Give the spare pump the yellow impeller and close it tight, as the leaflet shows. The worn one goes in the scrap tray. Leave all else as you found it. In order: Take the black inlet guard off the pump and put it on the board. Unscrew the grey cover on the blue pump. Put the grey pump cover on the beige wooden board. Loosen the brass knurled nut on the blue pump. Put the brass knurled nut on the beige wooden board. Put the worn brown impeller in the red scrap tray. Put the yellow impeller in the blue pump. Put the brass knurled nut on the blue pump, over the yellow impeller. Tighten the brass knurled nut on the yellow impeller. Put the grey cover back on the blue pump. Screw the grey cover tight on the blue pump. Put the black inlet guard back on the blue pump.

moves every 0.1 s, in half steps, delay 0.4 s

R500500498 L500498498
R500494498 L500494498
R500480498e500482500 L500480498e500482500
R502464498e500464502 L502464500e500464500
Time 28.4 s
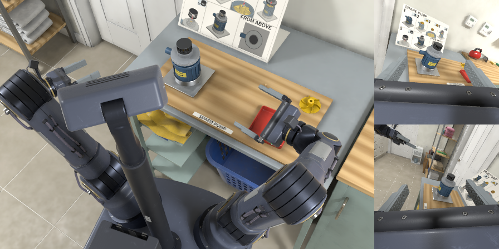C556 R525736422427507568559458569110e536682331 L408745473582507557555465424110e394683399

R502452498e500456498 L502452500e502456498
R500450500e497458494 L500450498e504456497
R500454498e498458498 L500454498e502458498
R500462498e503458504 L502460500e498460502
R500476498e508464509 L500476498e493468507
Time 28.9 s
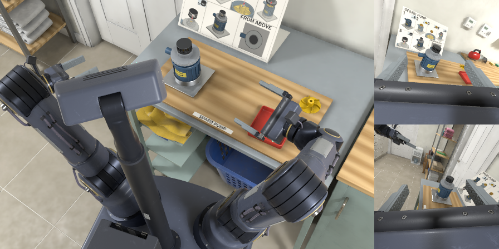C556 R525730422427507568559458569110e536678331 L409739473582507557555465424110e395679398

hold
hold
hold
hold
hold
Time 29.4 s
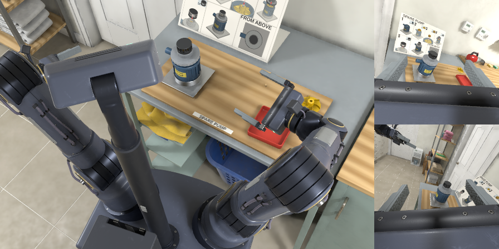C556 R525720422427507568559458569110e536667331 L409729473582507557555465424110e395668399

L523504512499500506486
L546512526497502515500
R502500500 L566520534496504521500
L577524542497504525500
L583524547495504527500
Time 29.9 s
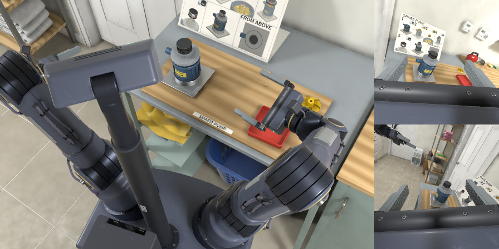C556 R525721422427507568559458569110e536666331 L409730473582508557555465425110e394668399

L582524545495504527500
L584526547495504527500
L586526546495504527500
L587526548495506527500
L583526547496508529500
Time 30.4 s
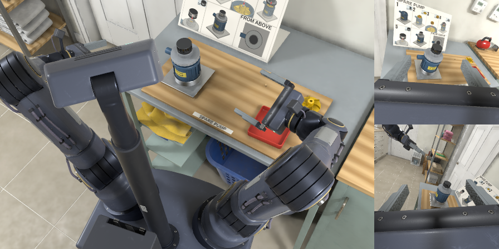C556 R525721422427507568559458569110e536666331 L429736484581527553559475423096e396667397

L582526545495508527500
L582524545495506527500
L585522549495508527500
L583522547497508525500
L573522541496508523500
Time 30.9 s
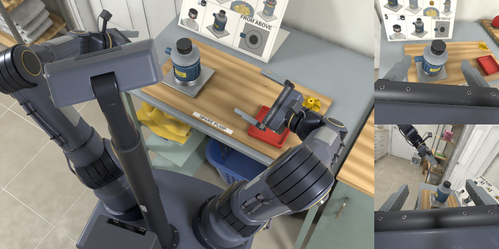C556 R525721422427507568560458569110e536666331 L453743497574549546559487420096e393670406

L564518534496508521500
L546514526497504517500
L532508516498502511500
L516502507499502504500
hold
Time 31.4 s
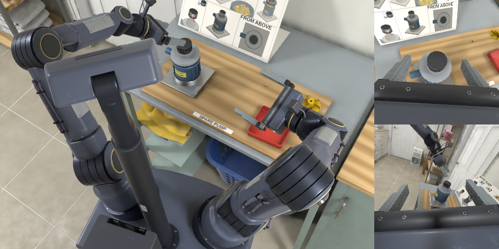C556 R525721422427507568560458569110e536666331 L475750509563567538554497416096e400674425

hold
hold
hold
hold
L497498496
hold
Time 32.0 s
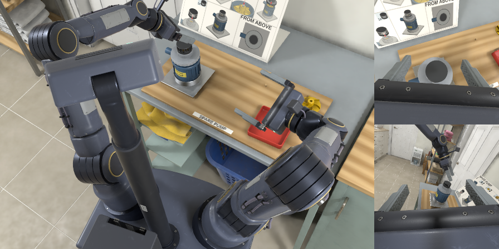C556 R525721422427507568559458569110e536666331 L481752512559572536552500415096e409676431

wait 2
L499524496502500500480
L499548494
L499554494
L499548494
L499536494
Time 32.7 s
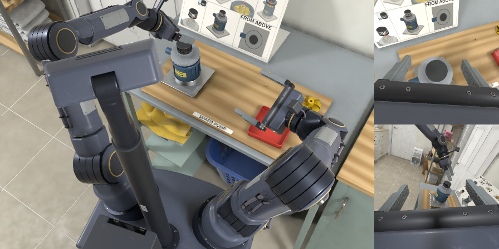C556 R525721422427507568559458569110e536666331 L481752512559572536552500415096e408676431

L499526496500500502500
L500512498
hold
hold
L498498498500500500460
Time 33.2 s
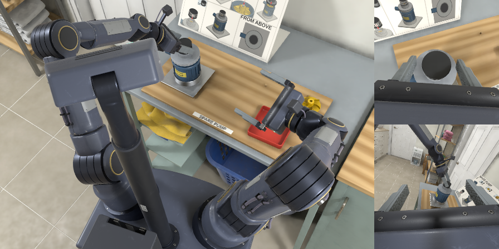C556 R525721422427507568559458569110e536666331 L481765511559572536552500415076e407680436

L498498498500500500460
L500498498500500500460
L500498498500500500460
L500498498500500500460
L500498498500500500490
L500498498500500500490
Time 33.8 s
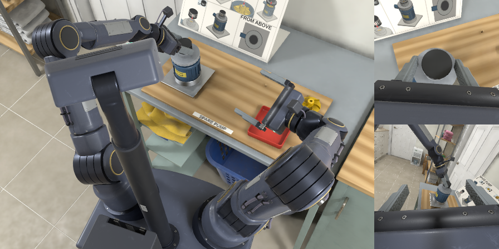C556 R525721422427507568559458569110e536666331 L481766511559572536552501415062e408680437

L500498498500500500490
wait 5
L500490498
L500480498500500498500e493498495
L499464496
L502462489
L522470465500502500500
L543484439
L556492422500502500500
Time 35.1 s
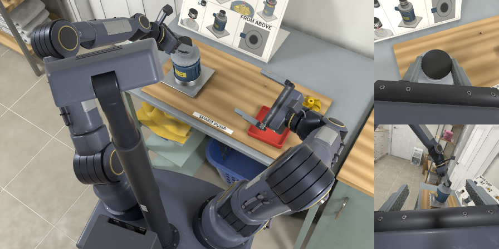C556 R525721422427507568559458569110e536666331 L481763511559572536552500415053e407680436

L560498413500504500500
L557514414
L552532421500504500500
L536562446
L521590470
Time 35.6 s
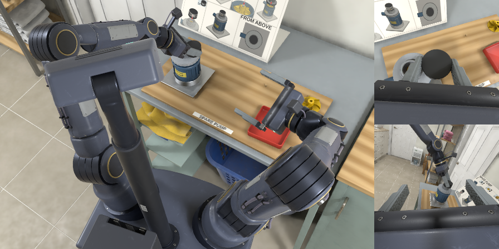C556 R525721422427507568559458569110e536666331 L490758497560572535551500414053e410674429

L508600488500502500500
L499600496
L497598496500502498500
L499590496e502570571
L500570498e508554549
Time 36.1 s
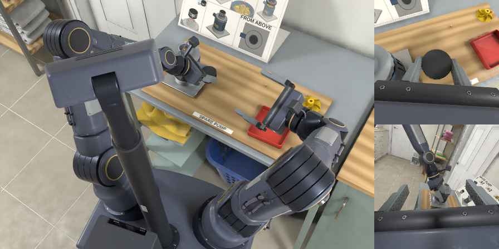C556 R525721422427507568560458569110e536666331 L501775482561572534549500413053e417675432

L500548498e505540534
L498526498
hold
hold
hold
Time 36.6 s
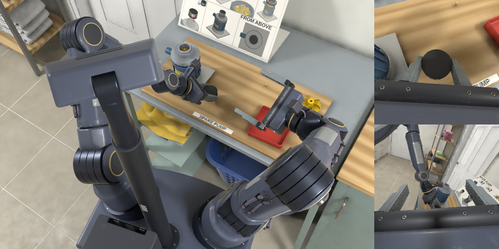C556 R525721422427507568560458569110e536667331 L501798482561572533548500412053e418693452

L500508498
L498518498500500502500
L498518498
L500512498
L500506498
L500502498500500500521
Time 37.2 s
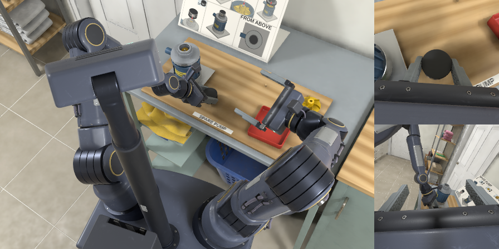C556 R525721422427507568559458569110e536667331 L501801482561572533548500412053e419696455

hold
L498500498
hold
hold
hold
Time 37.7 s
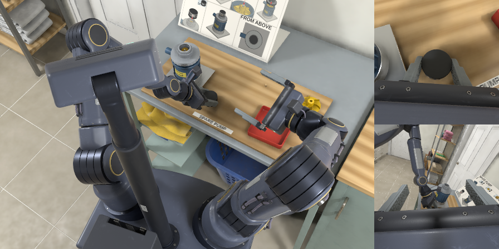C556 R525721422427507568559458569110e536667331 L501804482561572533548500412053e420699456

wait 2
L500470498497502505500
L497438496494502511505
L497416494491508516500
L497408494490516520500
L497402494489520525500
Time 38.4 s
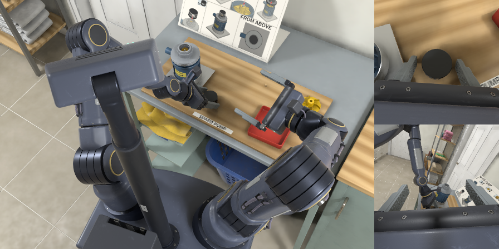C556 R525721422427507568559458569110e536667331 L501805482561572533548500412074e419699456

L495402495489522525505e522448426
L492406500491524526497e507468452
L485416505493524526500
L481432516493524526500
L475446529495526525507
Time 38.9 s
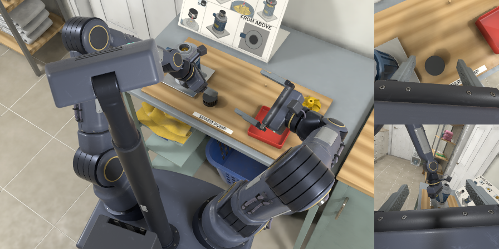C556 R525721422427507568559458569110e536667331 L500783481551584520538500407079e428677435

L467466541495526525500
L459482553497526525500
L455496564499526525500
L454504566501526524500
L452506566501526524500
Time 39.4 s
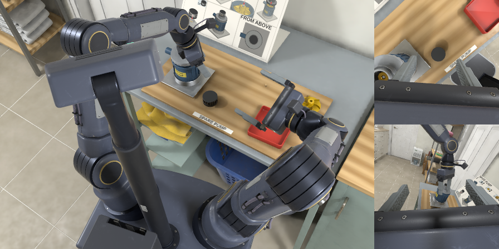C556 R525721422427507568560458569110e536666331 L496762484532595505515500401076e430673428

L455504564502524522500
L463504552503518516500
L474502536502512512500
L487500517501506506500
L496500503502502502500
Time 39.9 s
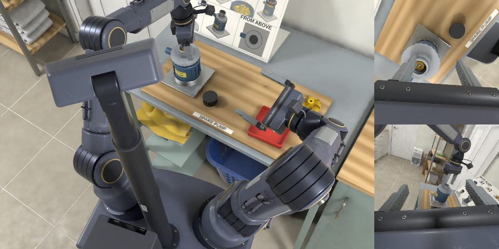C556 R525721422427507568560458569110e536666331 L485760501510600499490499401076e437681439

hold
hold
L500508500500510500500
L500520500500520500500
L498530498500526500500
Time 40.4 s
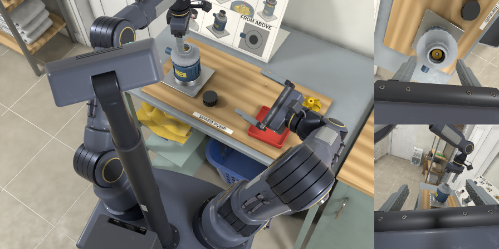C556 R525721422427507568560458569110e536666331 L479761510500600500480500402076e440686444

L497532496500530500500
L498528498500528500500
L500524498500522500500
L500522498502512500500
L498520498
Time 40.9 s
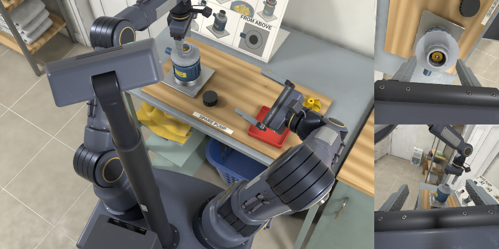C556 R525721422427507568560458569110e536666331 L479765510500600500467500406076e440687445

L498512498
hold
hold
L500498498500500500460
L498498498500502500460
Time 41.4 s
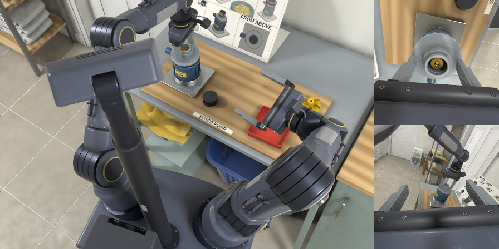C556 R525721422427507568559458569110e536666331 L479773510500600501452500412076e440689447

L498498498500502498460
hold
L500498498500498500460
L500498498500500500490
L500498498500500500490
L500498498500500500490
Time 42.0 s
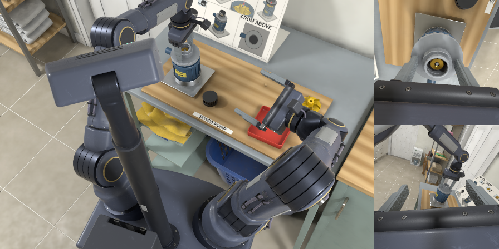C556 R525721422427507568559458569110e536666331 L479773510500600500451500413063e440689447

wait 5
L500498498500458500500
L500498498500416500500
L500498498500402500500
L500498500500402500500
L500498500500400500500
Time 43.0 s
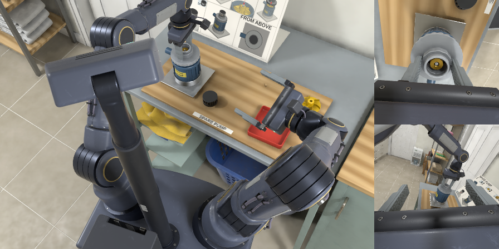C556 R525721422427507568559458569110e536666331 L479773510500600500454500411055e439689447

L500498500500404500500
L500498500500402500500e517502495
L500498500500412500516
L500498500500446500500
L500498500500482500500
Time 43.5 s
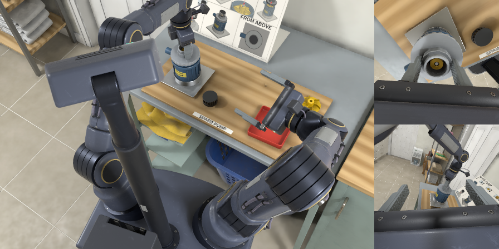C556 R525721422427507568559458569110e536666331 L479773510500600500544500410054e445688444

hold
L498498500500500500500
L498498498
hold
hold
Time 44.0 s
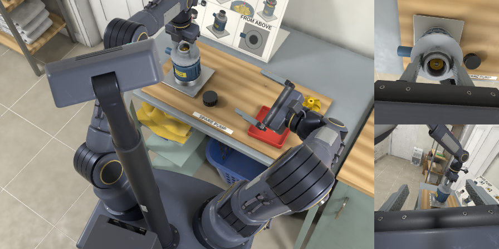C556 R525721422427507568559458569110e536667331 L479773510500600500583500444066e448688443

hold
L498500498500544500500
L498500498500588500500
L498498498500600500500
L498498498500602500500
L498498498500600500500
L500498498500602500500
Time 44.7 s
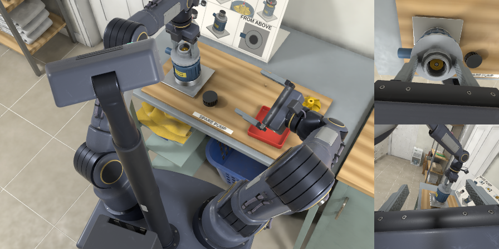C556 R525721422427507568560458569110e536667331 L480773510500600500575500433071e448688443

L498498498500604500500
L498498498500602500500
L500500498500602500500
L500500498500604500500
L498498498500600500500
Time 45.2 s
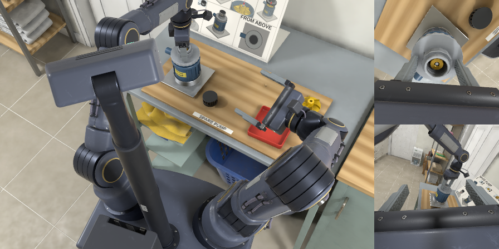C556 R525721422427507568559458569110e536667331 L479773510500600500488500401071e442689446

L498498498500602500500e474510515
L498498498500604500500
L498500498500604500500
L499500496500604500500
L499498496500602500500
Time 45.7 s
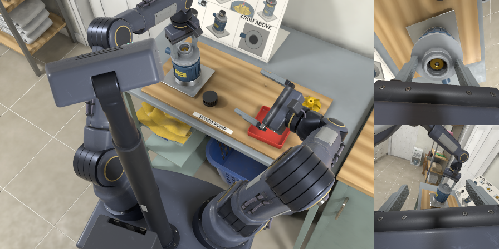C556 R525721422427507568559458569110e536667331 L479773510500600500411500455071e437690449

L500498498500602500500
L498498498500602500500
L498498498500602500500
L500500498500602500500
L500500498500602500500
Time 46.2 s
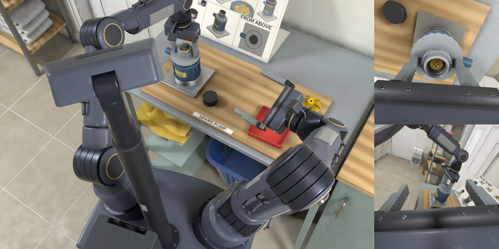C556 R525721422427507568560458569110e536666331 L479773510500600500413500549071e431693452

L500498498500604500500
L498498498500602500500
L500500498500602500500e484518513
L500500498500602500500
L500498498500602500500
